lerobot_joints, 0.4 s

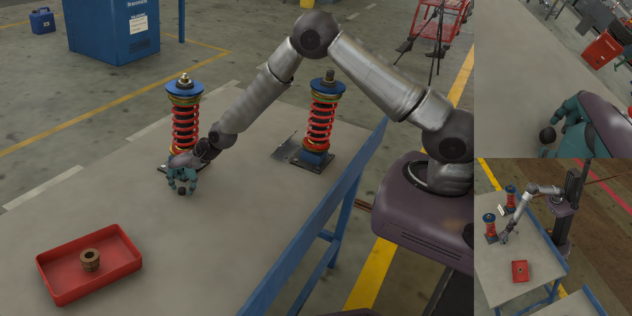R joints -8 65 2 82 19 -4 -20, 673 123 759, 0 0 -100, 99 17 0, 23, tips 14 21 124, 15 73 125, 7 44 74, -10 40 66, -21 39 60. Torso joints 694. Base. Camera 65 869 1502, 42 -72 -55, -84 -54 7
{"j1.pos": -8.4, "j2.pos": 64.7, "j3.pos": 2.2, "j4.pos": 81.8, "j5.pos": 18.7, "j6.pos": -3.8, "j7.pos": -20.1, "grip.pos": 24, "thumb_x.pos": 14.4, "thumb_y.pos": 20.7, "thumb_z.pos": 124.1, "index_x.pos": 14.9, "index_y.pos": 73.0, "index_z.pos": 125.5, "middle_x.pos": 6.6, "middle_y.pos": 43.5, "middle_z.pos": 74.3, "ring_x.pos": -9.6, "ring_y.pos": 40.3, "ring_z.pos": 65.7, "little_x.pos": -21.5, "little_y.pos": 39.1, "little_z.pos": 59.8, "t1.pos": 694.4, "forward.pos": 0.0, "left.pos": 0.0, "turn_left.pos": 0.0}

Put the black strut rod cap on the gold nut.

{"j1.pos": -8.3, "j2.pos": 64.8, "j3.pos": 2.3, "j4.pos": 81.8, "j5.pos": 18.7, "j6.pos": -3.9, "j7.pos": -20.1, "grip.pos": 6, "thumb_x.pos": 15.4, "thumb_y.pos": 32.7, "thumb_z.pos": 124.0, "index_x.pos": 15.9, "index_y.pos": 60.1, "index_z.pos": 125.5, "middle_x.pos": 6.6, "middle_y.pos": 43.5, "middle_z.pos": 74.4, "ring_x.pos": -9.7, "ring_y.pos": 40.2, "ring_z.pos": 65.5, "little_x.pos": -21.2, "little_y.pos": 39.2, "little_z.pos": 59.3, "t1.pos": 694.4, "forward.pos": 0.1, "left.pos": 0.1, "turn_left.pos": 0.0}
